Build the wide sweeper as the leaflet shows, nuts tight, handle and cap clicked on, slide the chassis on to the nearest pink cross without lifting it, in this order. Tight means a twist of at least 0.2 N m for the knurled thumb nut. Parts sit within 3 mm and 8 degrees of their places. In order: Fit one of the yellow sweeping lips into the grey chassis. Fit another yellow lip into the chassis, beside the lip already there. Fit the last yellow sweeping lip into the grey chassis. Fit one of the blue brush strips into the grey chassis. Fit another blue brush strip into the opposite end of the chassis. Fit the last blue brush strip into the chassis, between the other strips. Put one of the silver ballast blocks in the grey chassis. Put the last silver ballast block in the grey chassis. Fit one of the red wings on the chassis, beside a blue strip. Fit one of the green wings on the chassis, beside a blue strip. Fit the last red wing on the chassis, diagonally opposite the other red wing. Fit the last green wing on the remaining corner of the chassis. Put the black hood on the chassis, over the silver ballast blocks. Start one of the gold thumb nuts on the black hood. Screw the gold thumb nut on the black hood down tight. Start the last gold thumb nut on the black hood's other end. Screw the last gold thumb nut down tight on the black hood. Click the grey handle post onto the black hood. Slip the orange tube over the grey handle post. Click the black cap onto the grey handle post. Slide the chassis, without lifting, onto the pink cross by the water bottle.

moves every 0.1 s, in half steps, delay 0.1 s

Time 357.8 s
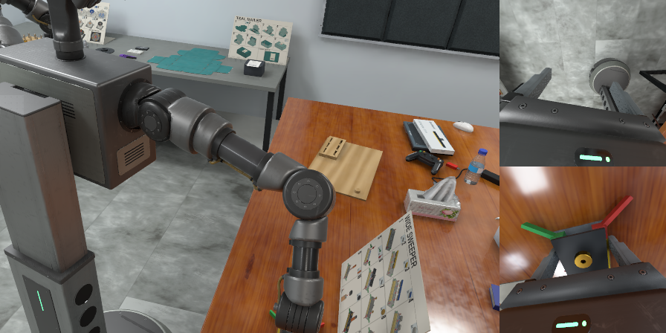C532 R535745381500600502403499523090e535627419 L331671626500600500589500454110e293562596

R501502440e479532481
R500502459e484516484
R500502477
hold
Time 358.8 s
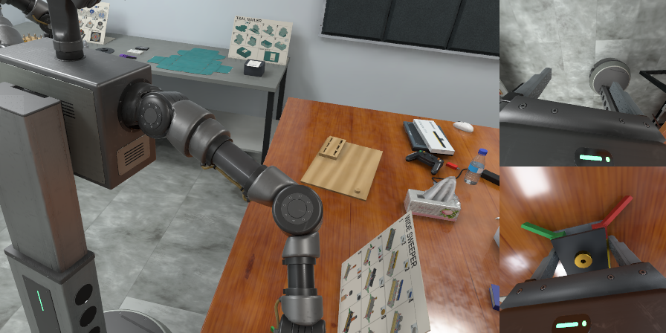C532 R535745372500600501403499522090e531631415 L331671626500600500589500454110e293562597

hold
hold
hold
R500500500
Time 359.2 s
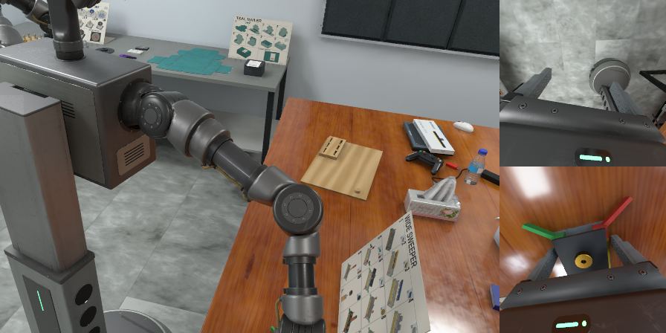C532 R535745371499600500403499522108e531631415 L331671626500600500589500454110e293562597

hold
R500496500
R500484500
R500466500
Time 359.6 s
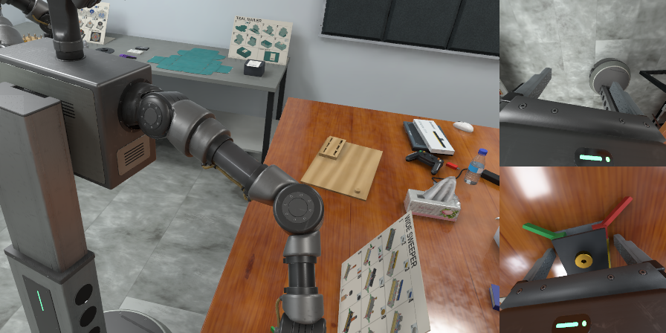C532 R535744371499600500403499522110e532630415 L331671626500600500589500454110e293562597

R500438498
R498416492
R495402481
R492400467
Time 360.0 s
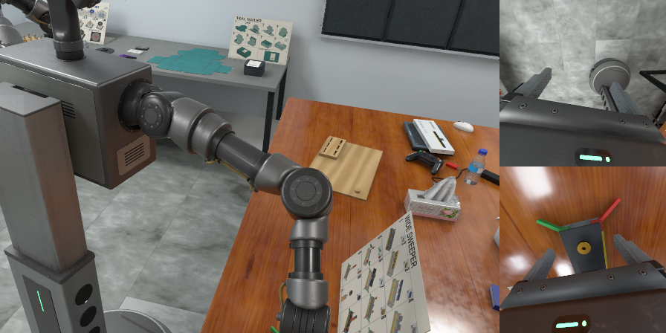C532 R535729370500600499403500522110e536617417 L331671626500600500589500454110e293562597

R490406461
R490416461502502500500
R492436469
R495460481
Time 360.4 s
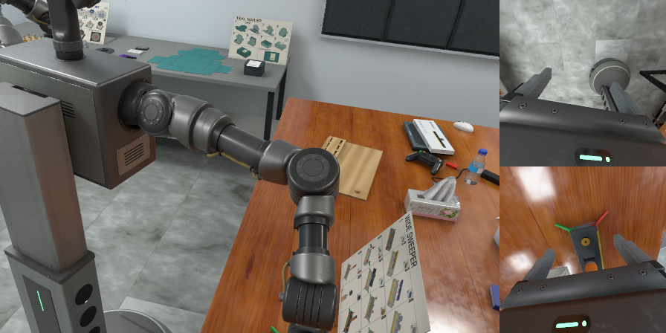C532 R533712363500600499403500523110e536612417 L331671626500600500589500454110e293562597

R498480490
hold
hold
hold
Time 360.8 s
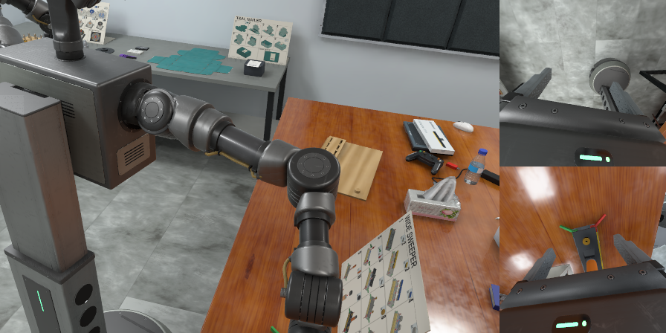C532 R533706360500600500403500523110e535612416 L331671626500600500589500454110e293562597

hold
hold
hold
hold
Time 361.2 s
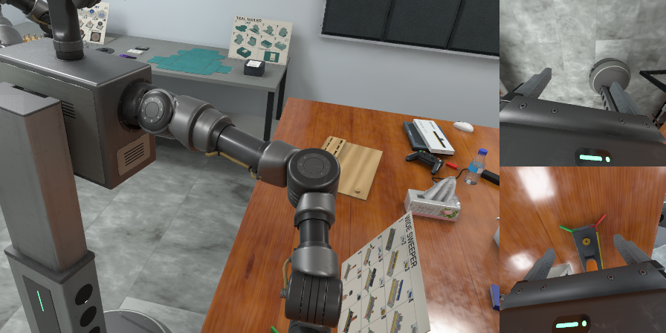C532 R533706360500600500403500523110e535612416 L331671626500600500589500454110e293562597

hold
hold
hold
hold
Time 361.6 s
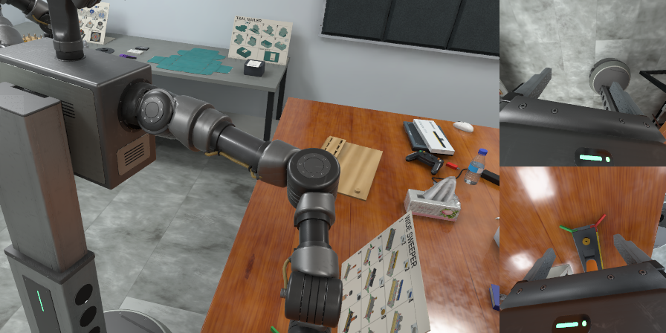C532 R533706360500600500403500523110e535612416 L331671626500600500589500454110e293562597

done
